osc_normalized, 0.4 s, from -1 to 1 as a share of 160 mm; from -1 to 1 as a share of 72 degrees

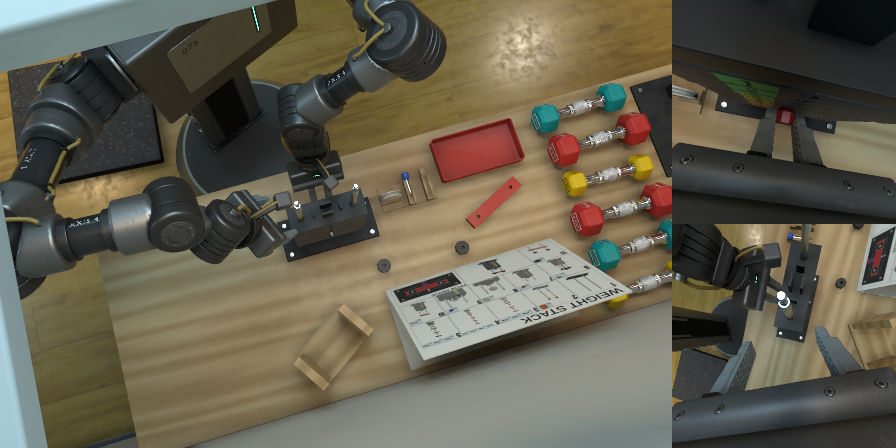R 458 -141 324, 0 42 -91, 100 0 0, 72. L 451 -30 117, 45 -21 -87, -41 -91 0, 19. Base. Camera 675 -189 1311, -14 12 -98, 65 76 0

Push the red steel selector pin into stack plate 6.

[0.000, 0.000, 0.000, 0.000, 0.000, 0.000, -0.31, 0.000, 0.000, 0.000, 0.000, 0.000, 0.000, 0.36, 0.000, 0.000, 0.000]
